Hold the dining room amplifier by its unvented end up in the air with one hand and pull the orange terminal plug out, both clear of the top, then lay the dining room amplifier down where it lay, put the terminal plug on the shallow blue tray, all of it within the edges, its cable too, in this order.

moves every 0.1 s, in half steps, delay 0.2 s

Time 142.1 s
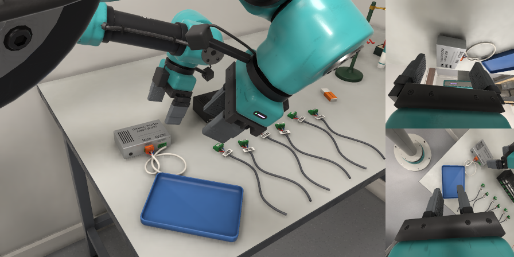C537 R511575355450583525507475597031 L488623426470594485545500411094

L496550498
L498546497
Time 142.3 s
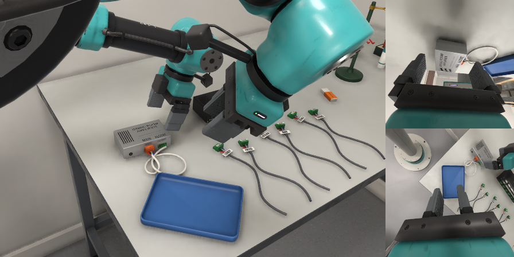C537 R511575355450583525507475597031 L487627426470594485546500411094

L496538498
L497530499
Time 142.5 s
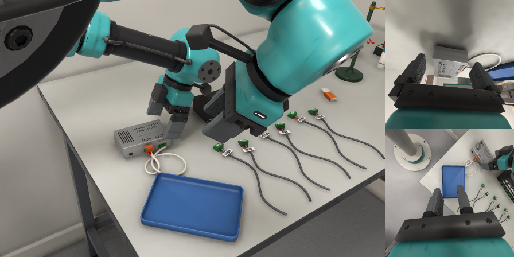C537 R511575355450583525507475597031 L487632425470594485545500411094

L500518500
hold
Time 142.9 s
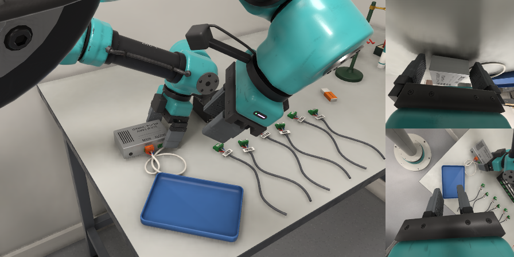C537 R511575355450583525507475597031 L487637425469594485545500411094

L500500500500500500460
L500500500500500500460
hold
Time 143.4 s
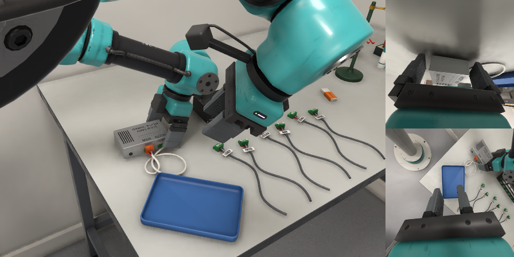C537 R511575355450583525507475597031 L487637425469594485545500411083

L500500500500500500460
L500500500500500500490
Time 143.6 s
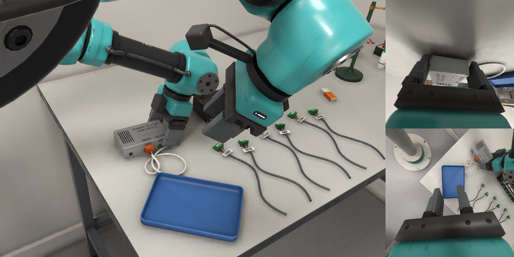C537 R511575355450583525507475597031 L487637425470594485545500411075

L500500500500500500490
L500500500500500500490
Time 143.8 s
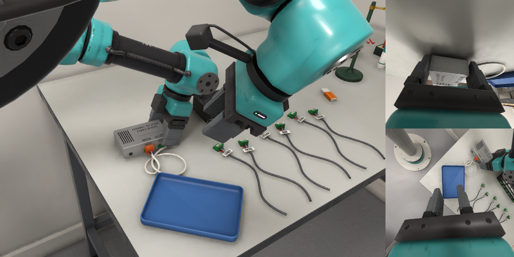C537 R511575355450583525507475597031 L487637425470594485545500411075

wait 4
R492508510500506504500 L500486500
R482516523501512509500 L500470500
R473524536501518513500 L496450498500498500500
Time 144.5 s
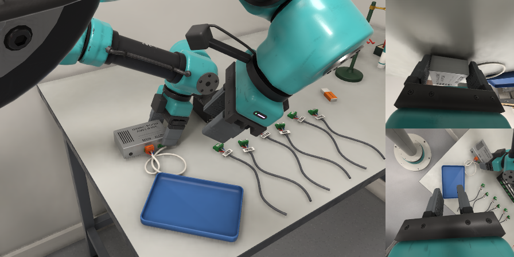C537 R510577356449581527510475596031 L487635425470594485545500411075

R467528545502522518500 L492438495498496501500
R462532552501524521500 L486430492498492501500
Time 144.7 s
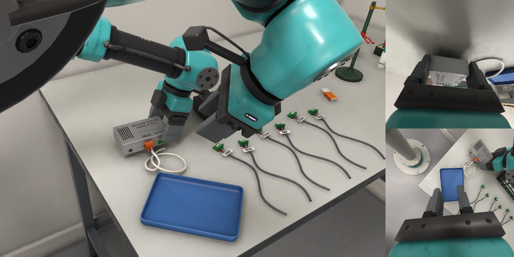C537 R507580360446578531519475595031 L486629425470594485546500411075

R459538559502528522500 L481428488498488501500
R458540560502530522500 L479432485499486503500
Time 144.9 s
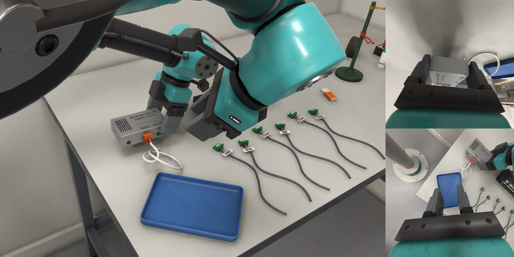C537 R502583367443574537530477593031 L485621424471594483550500413075

R458540560503530524500 L480440487499488503500
R456540561503530524500 L481448488500488500500
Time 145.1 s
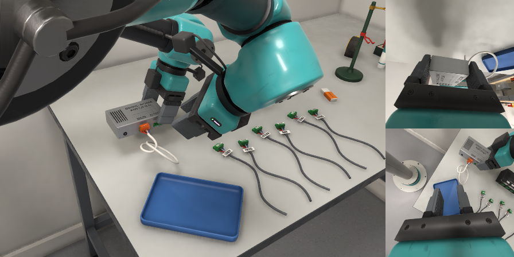C537 R499587372442570542539479590031 L483616422471594482553500415075

R459538559502528522500 L485456491500490500500
R459536559501530523500 L487466491498492501500
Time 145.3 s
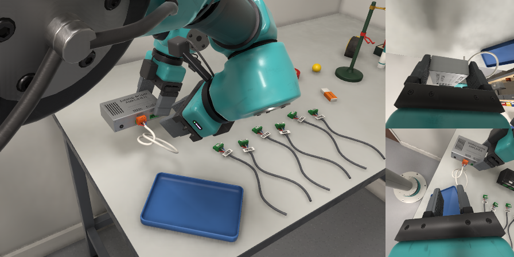C537 R493592380441563551553483583031 L480609421473594481558500418075

R462532555502530522500 L491476494
R466528550502526522500 L495486496498498501500
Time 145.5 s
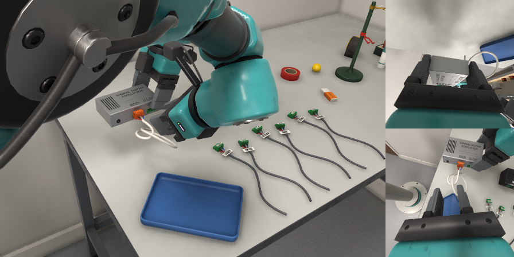C537 R488596386441557557563488577031 L479606420473594480560500420075

R472522542503524519500
R478516533502520515500 L500498500
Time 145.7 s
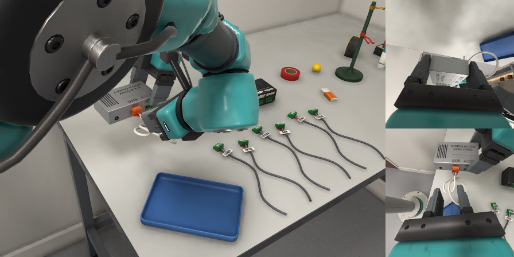C537 R485599392443552563571493570031 L479605420473594479560500420075

R482512528501516513500
R488508522502512511500
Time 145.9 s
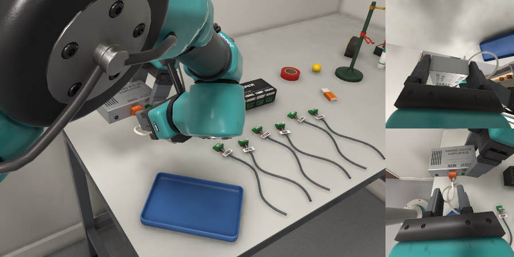C537 R483600394444549567575495566031 L479605420473594479560500420075

R491506515501510509500
R495502508500506504500
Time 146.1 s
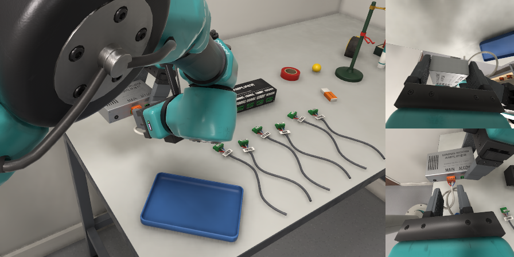C537 R481601397445547570578499562031 L479605420473594479560500420075

hold
R499500498
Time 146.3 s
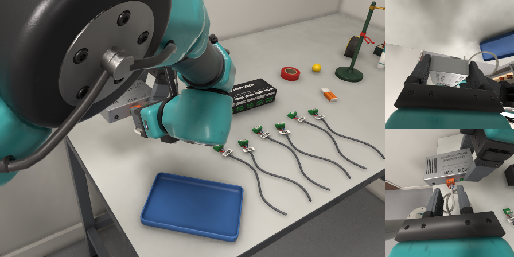C537 R480602398446546571580500560031 L479605420473594479560500420075

hold
R500500500
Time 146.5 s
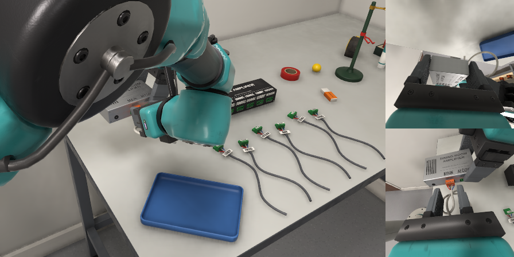C537 R480602398446546571580500560031 L479605420473594479560500420075

R497504507
R493510511
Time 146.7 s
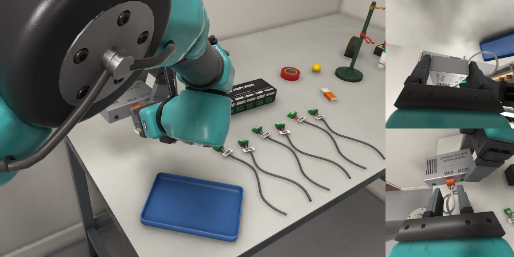C537 R480602398446546571580500560031 L479605420473594479560500420075

R491516515
R490518518
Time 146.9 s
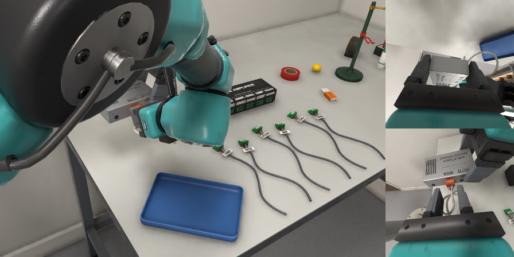C537 R479603399446546571580500560031 L479605420473594479560500420075

R491518520
R494514516501502497500
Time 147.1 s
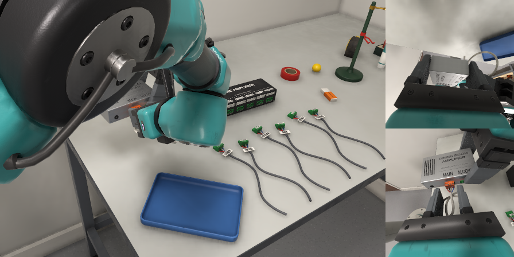C537 R478605401446546571580500560031 L479605420473594479560500420075

R493512511
R494510509
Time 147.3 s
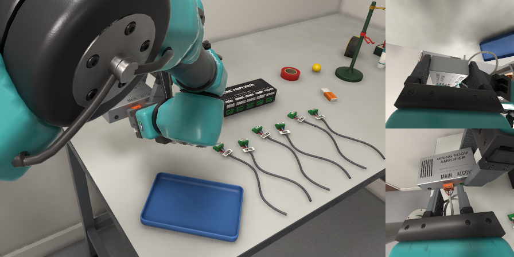C537 R478607403447546572580499560031 L479605420473594479560500420075

hold
hold
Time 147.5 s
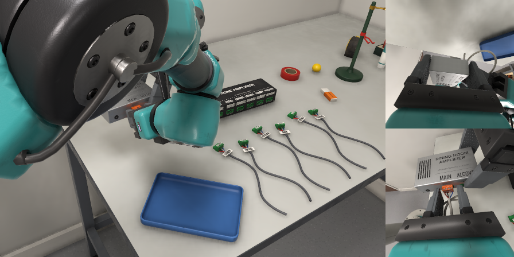C537 R477608404447546572580499560031 L479605420473594479560500420075

hold
R500500500500500500469
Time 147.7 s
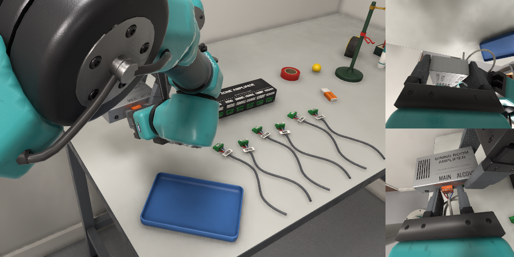C537 R477608404447546572580499560031 L479605420473594479560500420075

hold
hold
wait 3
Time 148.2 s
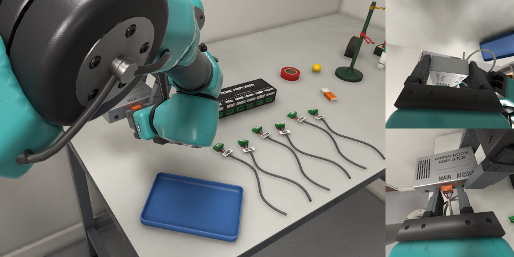C537 R477608404447546572580499560028 L479605420473594479560500420075

hold
hold
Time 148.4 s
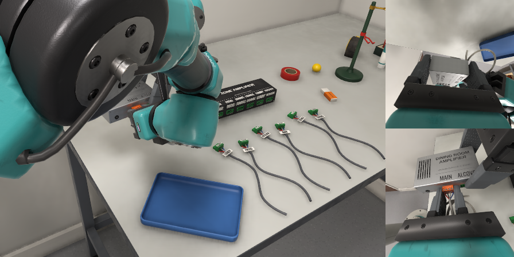C537 R477608404447546571580499560019 L479605420473594480560500420075

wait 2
R503500498
R507500493
R511500488
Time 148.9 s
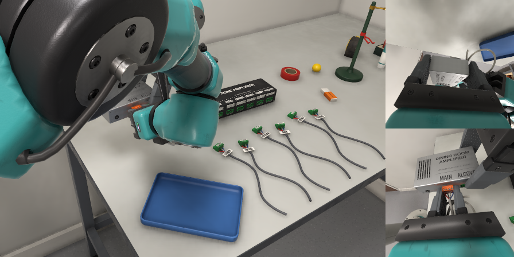C537 R477608404447546571580499560019 L479605420473594479560500420075

R514500484
R518500479
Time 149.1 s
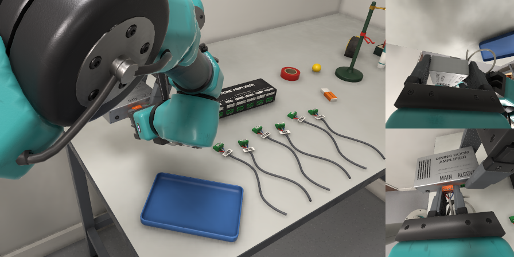C537 R477608403447546571580499560019 L479605419474594478561499421075

R522500474
R524500471
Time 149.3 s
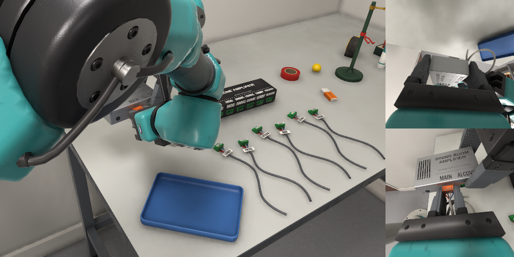C537 R478608402447546571580499560019 L480605419474594478562499422075

R521498473
R518498477
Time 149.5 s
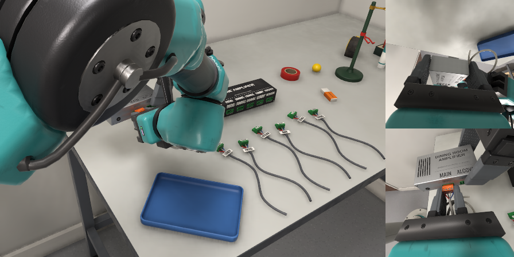C537 R480608399447546572580499560019 L479605420473594479561499420075

R518500477
R509500485
